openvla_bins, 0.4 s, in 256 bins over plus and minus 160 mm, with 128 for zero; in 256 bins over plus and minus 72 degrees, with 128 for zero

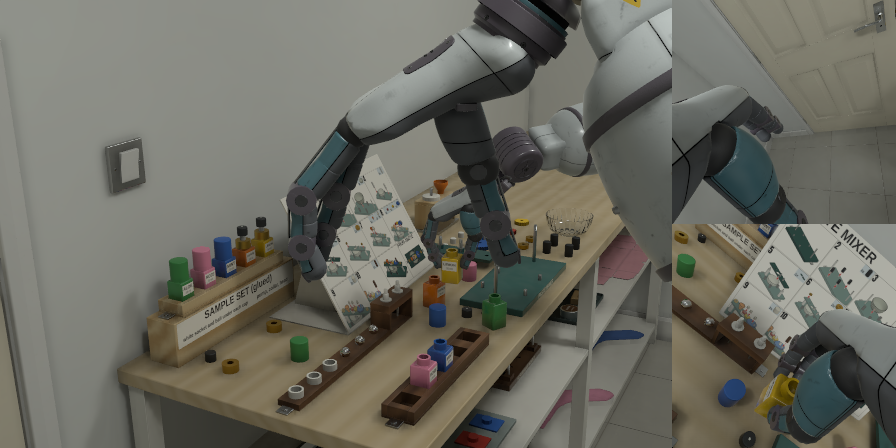R 237 71 1703, 3 94 33, -92 -10 37, 30, tips 22 34 153, 33 84 155, 8 84 154. L 55 18 632, 3 95 31, 100 -2 -4, 119, tips 21 14 152, 30 -130 154, 6 -130 154. Base. Camera 733, -3 -95 -31

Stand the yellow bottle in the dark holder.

133 153 83 126 70 109 32 128 128 128 128 128 128 128 128 128 128 128 128 128 128 128 255 128 128 128 128 128 128 128 128 128 128 128 128
